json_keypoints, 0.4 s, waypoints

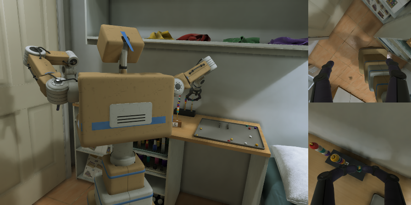R 438 -701 126, 53 -20 -83, -35 -94 0, 9, tips 0 -14 130, 0 12 131. L 409 216 137, 0 0 -100, 0 -100 0, 126, tips 0 75 146, 0 -74 147. Base. Camera -936 276 521, 88 -41 -25, -41 -91 5
{"right": {"points": [374.8, -677.0, 225.1, 443.4, -687.2, 126.0, 433.0, -714.6, 126.0], "thumb": [0.0, -13.8, 130.0], "index": [0.0, 12.1, 130.9]}, "left": {"points": [409.0, 216.1, 256.6, 408.8, 143.1, 136.6, 408.8, 289.2, 136.7], "thumb": [0.0, 74.6, 146.0], "index": [0.0, -74.0, 146.6]}, "base": [0.0, 0.0, 0.000]}

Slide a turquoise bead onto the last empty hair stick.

{"right": {"points": [372.9, -676.1, 200.9, 439.9, -690.7, 102.0, 432.8, -709.4, 102.0], "thumb": [0.0, -11.3, 128.7], "index": [0.0, 6.9, 128.7]}, "left": {"points": [409.0, 216.2, 256.6, 408.9, 143.0, 136.6, 408.9, 289.1, 136.6]}, "base": [0.2, 0.1, 0.000]}
